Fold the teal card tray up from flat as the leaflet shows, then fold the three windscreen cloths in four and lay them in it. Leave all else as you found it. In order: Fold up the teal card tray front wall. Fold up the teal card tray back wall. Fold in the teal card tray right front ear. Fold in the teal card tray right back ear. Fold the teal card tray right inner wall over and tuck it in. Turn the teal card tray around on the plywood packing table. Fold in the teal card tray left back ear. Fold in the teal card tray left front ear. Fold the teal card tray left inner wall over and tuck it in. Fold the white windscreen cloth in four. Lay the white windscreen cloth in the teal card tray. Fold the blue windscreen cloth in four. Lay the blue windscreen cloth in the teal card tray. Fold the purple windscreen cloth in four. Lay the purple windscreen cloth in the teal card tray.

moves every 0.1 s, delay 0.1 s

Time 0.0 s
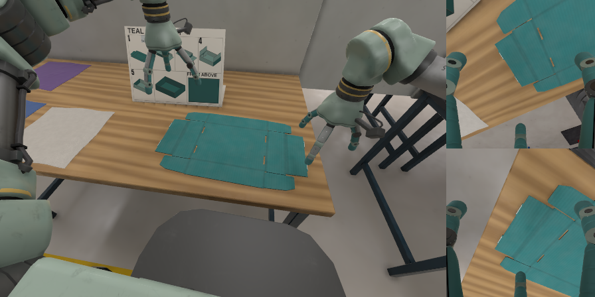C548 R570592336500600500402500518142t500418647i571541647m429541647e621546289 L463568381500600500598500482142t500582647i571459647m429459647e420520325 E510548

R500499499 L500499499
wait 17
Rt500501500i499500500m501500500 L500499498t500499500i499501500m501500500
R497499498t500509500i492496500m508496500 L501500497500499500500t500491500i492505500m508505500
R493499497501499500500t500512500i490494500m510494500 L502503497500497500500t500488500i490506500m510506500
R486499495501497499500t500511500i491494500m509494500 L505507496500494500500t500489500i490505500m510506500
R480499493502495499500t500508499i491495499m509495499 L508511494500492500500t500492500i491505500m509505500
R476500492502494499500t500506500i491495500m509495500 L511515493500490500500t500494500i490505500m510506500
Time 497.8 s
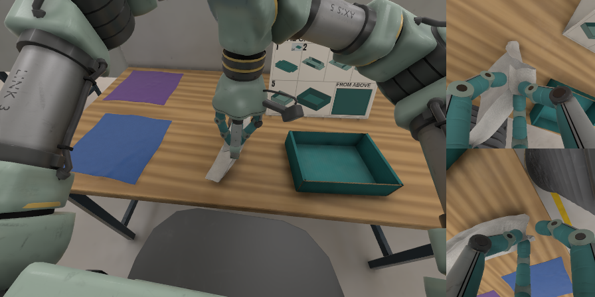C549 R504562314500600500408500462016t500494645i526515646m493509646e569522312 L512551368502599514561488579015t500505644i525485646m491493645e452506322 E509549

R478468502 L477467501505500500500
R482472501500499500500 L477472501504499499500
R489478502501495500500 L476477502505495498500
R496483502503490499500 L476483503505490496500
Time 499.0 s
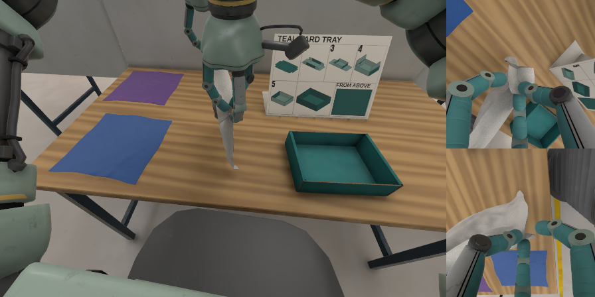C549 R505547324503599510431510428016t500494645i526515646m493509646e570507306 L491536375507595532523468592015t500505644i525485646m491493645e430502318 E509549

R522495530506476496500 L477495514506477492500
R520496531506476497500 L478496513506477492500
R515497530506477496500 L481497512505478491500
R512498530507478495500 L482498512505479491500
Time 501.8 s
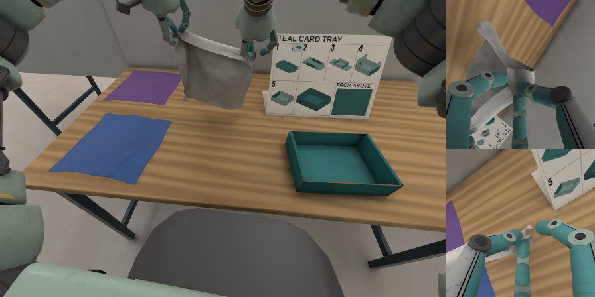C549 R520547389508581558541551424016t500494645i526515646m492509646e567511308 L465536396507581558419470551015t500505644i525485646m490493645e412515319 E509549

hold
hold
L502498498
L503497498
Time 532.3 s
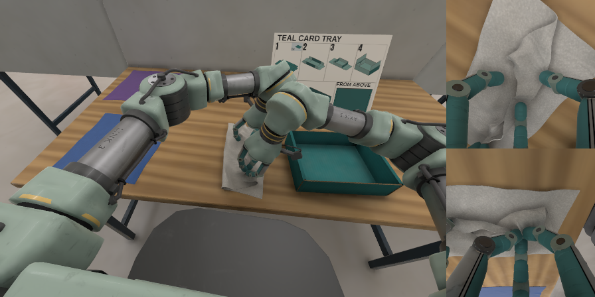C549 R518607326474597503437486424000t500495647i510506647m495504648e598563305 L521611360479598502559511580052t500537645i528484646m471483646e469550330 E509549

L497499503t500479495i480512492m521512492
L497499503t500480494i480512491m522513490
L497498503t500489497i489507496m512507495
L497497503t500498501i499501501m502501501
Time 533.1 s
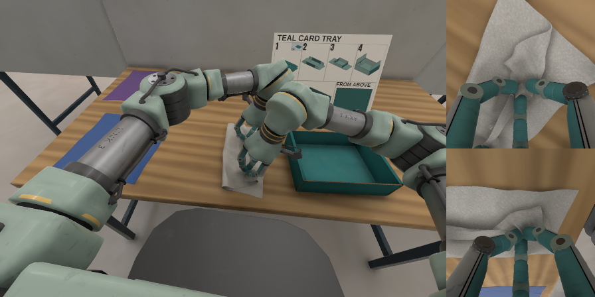C549 R518607326474597503437486424000t500495647i510506647m495504648e598563305 L520611362479598502558511580016t500517643i513492643m486492643e469550330 E509549

Lt500502502i503498502m498499502
hold
Li502499501m499500501
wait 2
Li501499501m499500501
hold
L500499499
hold
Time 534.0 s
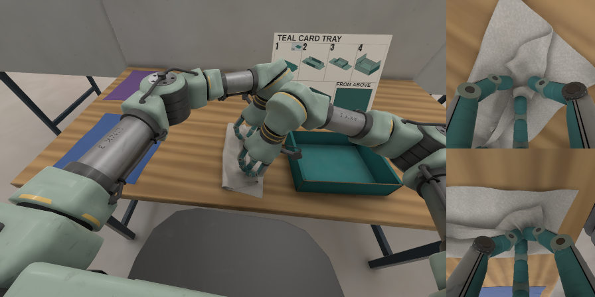C549 R518607326474597503437486424000t500495647i510506647m495504648e598563305 L520611363479598503559511580024t500519646i518489646m483490646e469550330 E509549

hold
hold
L499497499t500501501i501500500
L499495499t500515505i513493504m487493504
L498490499t500537506i536480505m464479505
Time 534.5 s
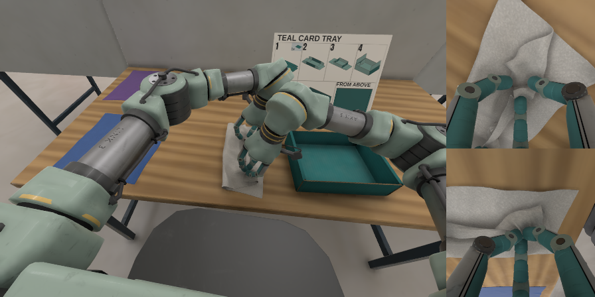C549 R518607326474597503437486424000t500495647i510506647m495504648e598563305 L520611363479598503559511580029t500522647i520488647m481489647e469550330 E509549

L498486499t500556501i546474501m451472501
L497485499t500553495i541476496m453473495
L497485498500499499500t500529494m463479489
L496486499501497499500m487493495
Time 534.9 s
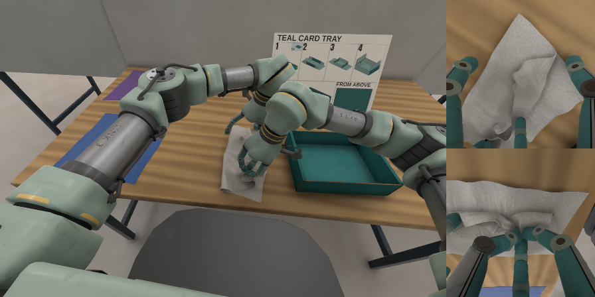C549 R518607326474597503437486424000t500495647i510506647m495504648e598563305 L519607363479598503559511580142t500581647i567461648m429459647e468547330 E509549

L494487499501494498500m499500499
L491489499501491498500m505503502
L488491499501489497500
L485492499502488497500
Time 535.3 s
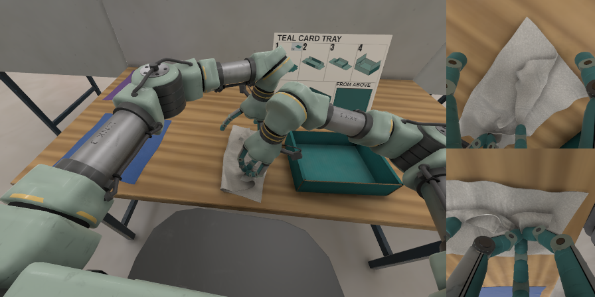C549 R518607326474597503437486424000t500495647i510506647m495504648e598563305 L518604363481598502553509585142t500582646i571459647m428459646e465546331 E509549

L482492499502487497500
L479493499502487497500
L477493499502486497500
L475494498502487497500
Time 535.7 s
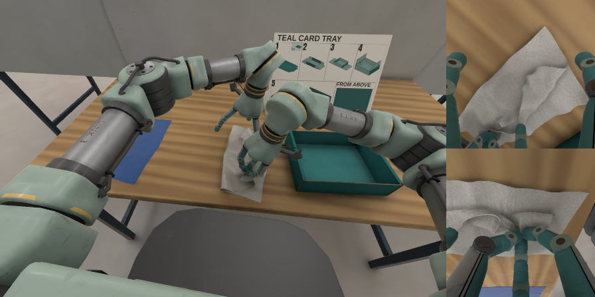C549 R518607326474597503437486424000t500495647i510506647m495504648e598563305 L512602363483599502541505591142t500582646i571459647m428459646e458546332 E509549

L474494498502487497500
L474495497501487497500
L475495497501487497500
L476496497501486497500e474508501
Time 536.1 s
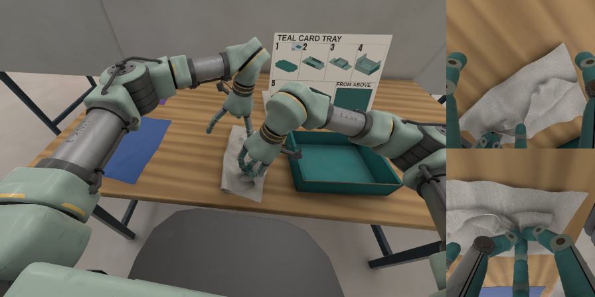C549 R518607326474597503437486424000t500495647i510506647m495504648e598563305 L505601362486599501528502596142t500582646i571459647m428459646e449546333 E509549

L478496496502487497500e476508501
L480497496502487498500e478509500
L482498495502488498500
L484498494501489499500
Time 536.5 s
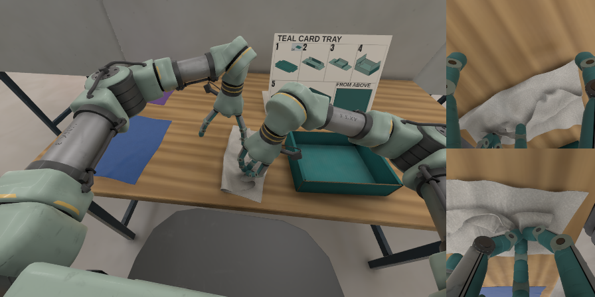C549 R518607326475597503437486424000t500495647i510506647m495504648e599563305 L499601361489599502515500599142t500582646i571459647m428459646e441549333 E509549

L485498493501489500500
L485499491501490500500e486500499
L485499490501490501500e484498498
L485500488501490500500e483497498
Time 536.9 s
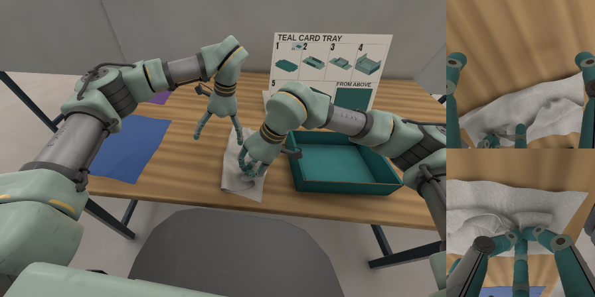C549 R518607326474597503437486424000t500495647i510506647m495504648e599562305 L494600359489599502504499600142t500582646i571459647m428459646e436549332 E509549

L484500487501490501500e483501497
L485500486501490501500
L485500485501490501500
L486500484501490500500
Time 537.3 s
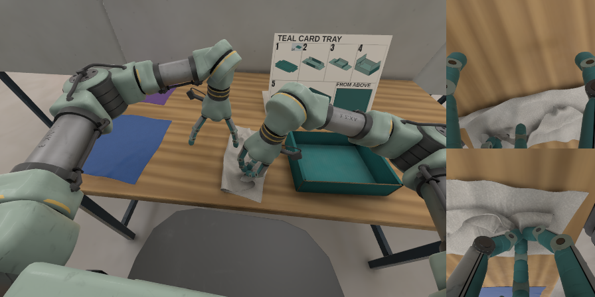C549 R518607326475597503437486424000t500495647i510506647m495504648e599563305 L490601356488599502494497600142t500582646i571459647m428459646e431549331 E509549

L486500484501490500500
L487500484502490500500
L487500484502491501500
L488500484501491501500e487501497
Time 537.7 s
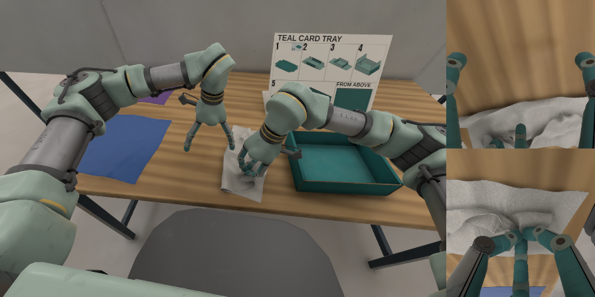C549 R518607326475597503437486424000t500495647i510506647m495504648e599563305 L486601351488599502483496598142t500582646i571459647m428459646e426551330 E509549

L489501484501491501500e488499497
L490501485501490501500e491498498
L492501486501490500500
L493502487501490500500
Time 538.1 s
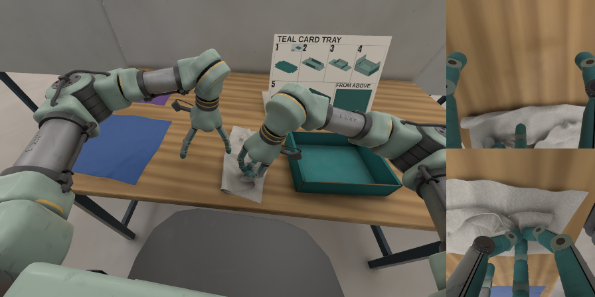C549 R518608326475597503437486424000t500495647i510506647m495504648e599564305 L483602347487599502474494596142t500582646i571459647m428459646e423551330 E509549

L494501488501490500500
L495501489501491501500
L497502490501492501500
L499503491e500498500
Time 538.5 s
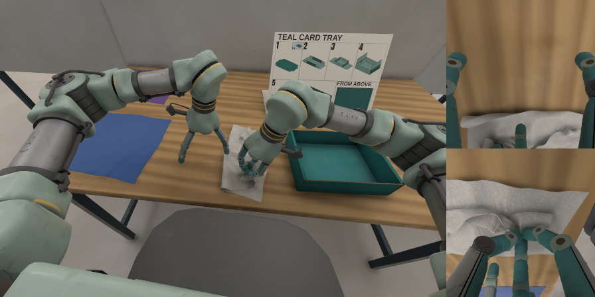C548 R519606328475597504435486425000t500495647i510506647m495504648e600562305 L483602346486599502466493594142t500582646i571459647m428459646e422551333 E509549

L500504493e500497500
L500505493
L501507494
L501508494
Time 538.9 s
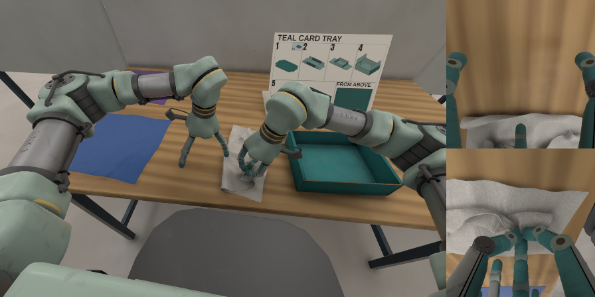C549 R518607326475597503437486424000t500495647i510506647m495504648e599563305 L481604342486599502462493592142t500582646i571459647m428459646e421551329 E509549

L502508495
L502506496
L502504497
hold
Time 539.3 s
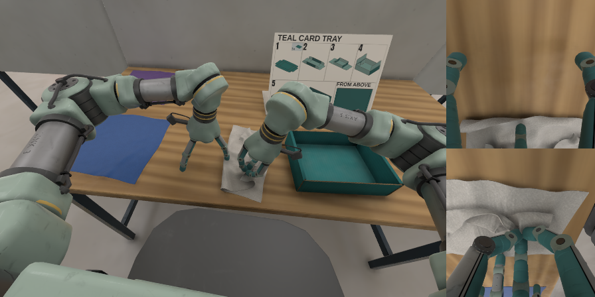C549 R518607326475597503437486424000t500495647i510506647m495504648e599563305 L482606341486599502462493592142t500582646i571459647m428459646e421553329 E509549

L501501498
hold
hold
hold
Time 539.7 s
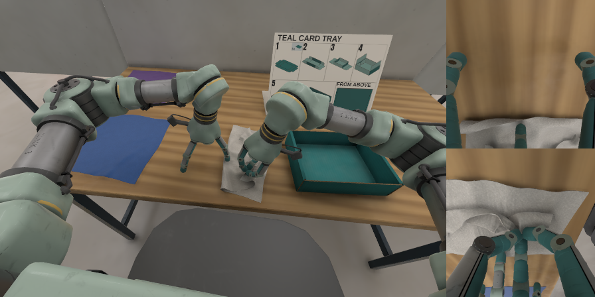C549 R518607326475597503437486424000t500495647i510506647m495504648e599563305 L482607341486599502462493592142t500582646i571459647m428459646e421553329 E509549

hold
hold
hold
L501498499
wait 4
L500501499
L500503499
L500505499
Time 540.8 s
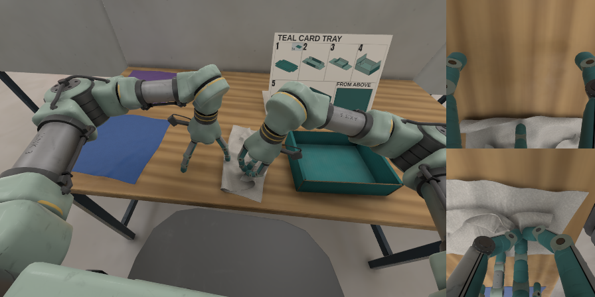C549 R518607326475597503437486424000t500495647i510506647m495504648e599563305 L482607341486599502462493592142t500582646i571459647m428459646e421554329 E509549

L500505499
L500505499
L500505499
hold
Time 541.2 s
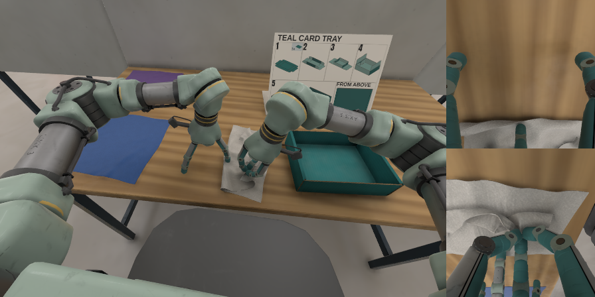C549 R518607326475597503437486424000t500495647i510506647m495504648e599563305 L482609341486599502462493592142t500582646i571459647m428459646e421555329 E509549

L500502499
hold
hold
R502499499 Lm501500500
R503499498500500501500 Lm501500501
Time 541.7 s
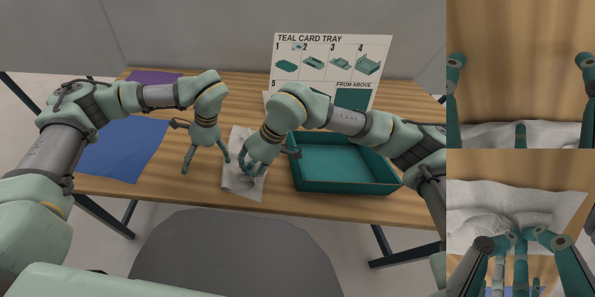C549 R518607326475597503437486424000t500495647i510506647m495504648e599563305 L482610341486599502462493592142t500582646i571459647m428459646e421555329 E509549

R506500497
R509501496
R511501495501500502500
R512501495
